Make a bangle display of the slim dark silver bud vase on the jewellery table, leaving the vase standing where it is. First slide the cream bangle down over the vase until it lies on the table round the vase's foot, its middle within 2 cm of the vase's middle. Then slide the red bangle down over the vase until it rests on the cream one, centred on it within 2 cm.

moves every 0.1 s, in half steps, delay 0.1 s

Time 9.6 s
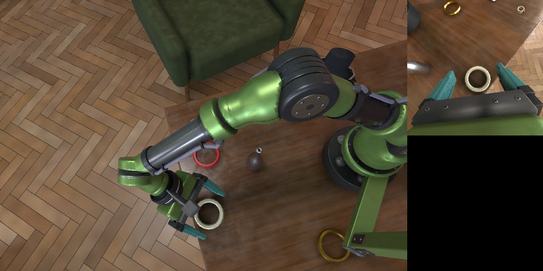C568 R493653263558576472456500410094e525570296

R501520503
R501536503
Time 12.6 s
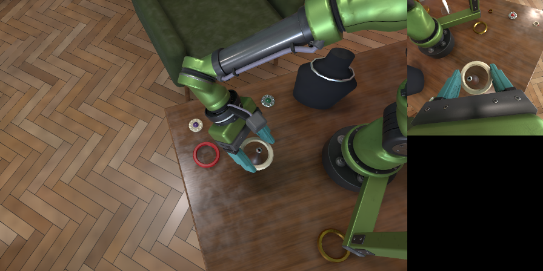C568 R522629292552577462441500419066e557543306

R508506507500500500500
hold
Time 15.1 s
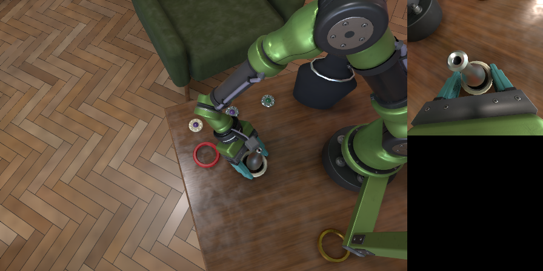C568 R524665295552577462441500419073e538557312

hold
hold
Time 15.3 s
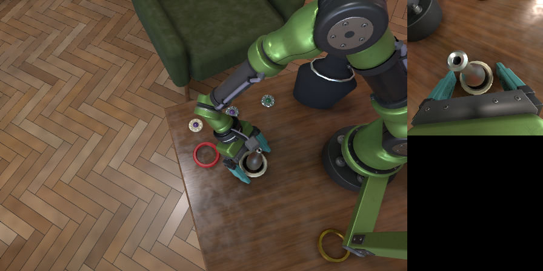C568 R524665295552577462441500419094e538557312

hold
R500492500
R500480500
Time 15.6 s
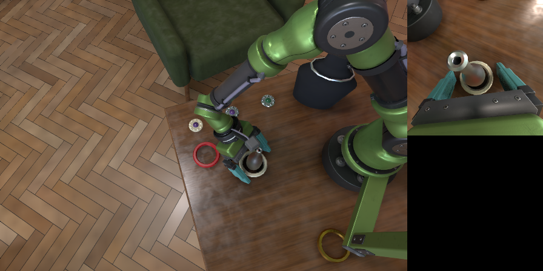C568 R524665295552577462441500419094e538557312

R495462502
R487444506
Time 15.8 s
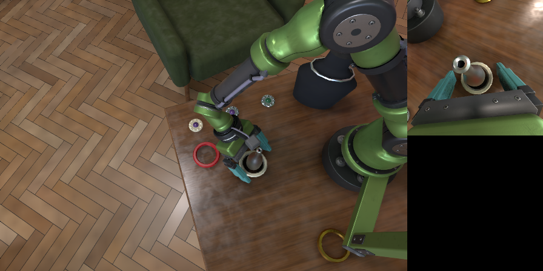C568 R524662295552577462441500419094e539556312

R468436511500506500500
R444442517500512500500
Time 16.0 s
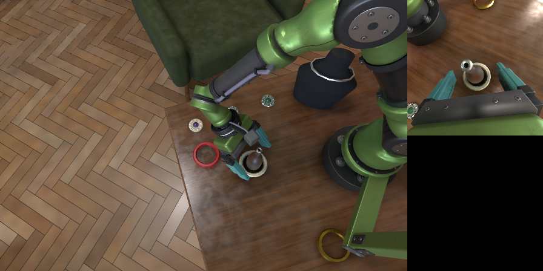C568 R522655296551577462440500420094e542553311

R424460520500516500500
R411486519498518499500
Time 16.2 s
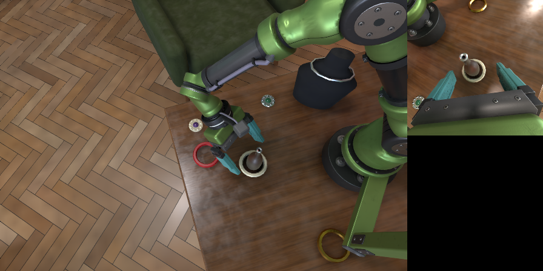C568 R515649298549577459436500423094e544552312

R410506516498518499500
R418516513500516500500
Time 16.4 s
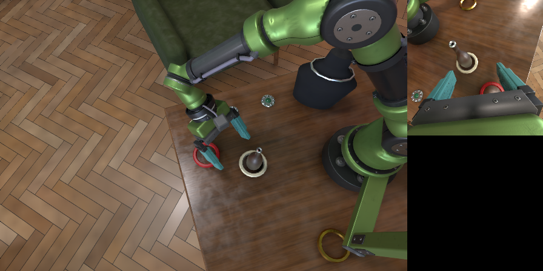C568 R505648300546577456431500427094e540555314

R434520509500514500500
R453518505500510500500
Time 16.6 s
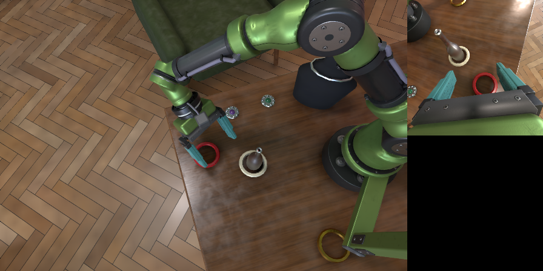C568 R497650301544577453427500431094e535561315

R473512502
R489506500
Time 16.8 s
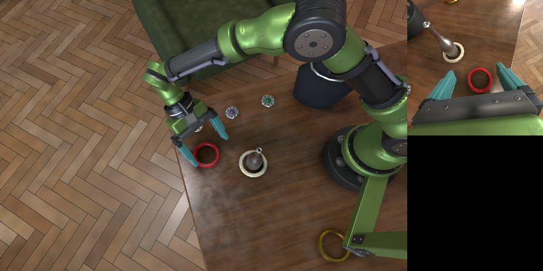C568 R493652302543576452425500434094e532565316

hold
hold
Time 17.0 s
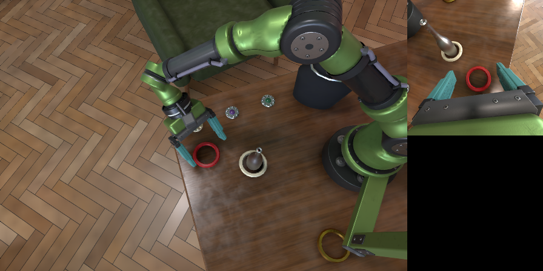C568 R492652302543576452425500434094e531566316

hold
R500512500
R500528500
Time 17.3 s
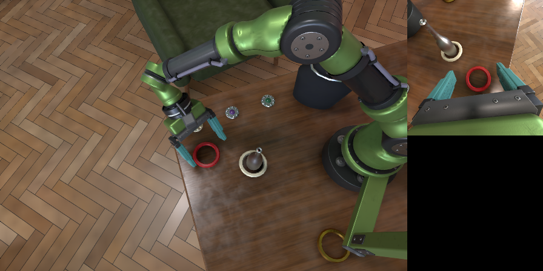C568 R492652302543577452425500434094e531566316

R500544500
R500552500
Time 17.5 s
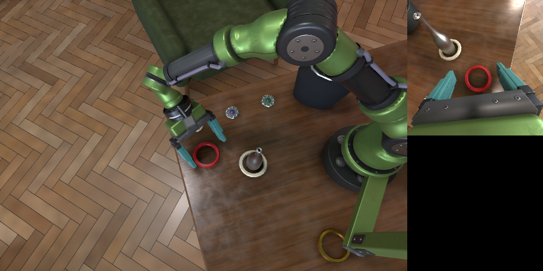C568 R492656302543576452425500434094e530567317

R500546500
R500530500
